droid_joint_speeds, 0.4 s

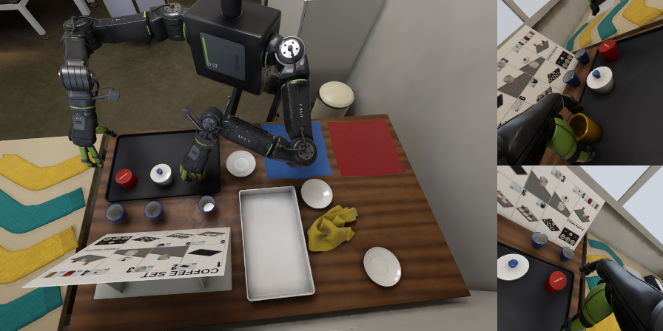R joints 90 55 -79 104 -109 70 -143, 541 -218 162, 1 1 -100, 97 26 1, 96, tips 15 -12 123, 24 105 125, 6 106 125, -10 40 66, -21 39 60. L joints 63 31 -68 120 40 -92 61, 448 49 64, -1 1 -100, -97 26 1, 69, tips 15 -5 125, 24 -88 126, 7 -88 125, -10 -40 66, -22 -39 60. Torso joints 321. Base. Camera 690 359 802, -41 -18 -90, -42 91 1

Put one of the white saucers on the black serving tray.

[0.00, 0.00, 0.00, 0.00, 0.00, 0.00, 0.00, 0.00, 0.000, 0.000, 0.000, 0.000, 0.000, 0.000, 0.000, 0.000, 0.000, 0.000, 0.000, 0.000, 0.000, 0.000, 0.000, 0.09, -0.02, 0.08, 0.01, 0.12, -0.10, -0.01, 0.30, 0.000, -0.005, 0.000, 0.000, -0.003, 0.000, 0.000, 0.002, 0.000, 0.000, 0.000, 0.000, 0.000, 0.000, 0.000, 0.000, 0.000, 0.000, 0.000]
